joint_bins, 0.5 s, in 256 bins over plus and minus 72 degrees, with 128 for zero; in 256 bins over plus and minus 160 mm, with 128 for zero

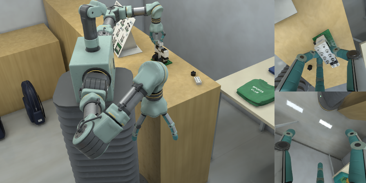R joints 169 81 -131 118 -136 164 118, 277 -441 1291, 0 0 -100, 89 46 0, 142, tips 0 -82 147, 71 41 147, -71 41 147. L joints 77 90 -74 90 -127 113 -7, 353 610 1088, 1 0 -100, 87 49 0, 18, tips 0 36 146, 5 -5 145, -5 -5 144. Torso joints 486. Base. Camera 240 -1233 2048, -2 80 -59, 100 -2 -5

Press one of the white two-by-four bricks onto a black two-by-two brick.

128 128 128 128 128 128 128 255 128 128 128 128 128 128 128 128 128 126 129 127 130 128 123 130 44 128 128 128 128 128 128 128 128 128 128 128 128 128
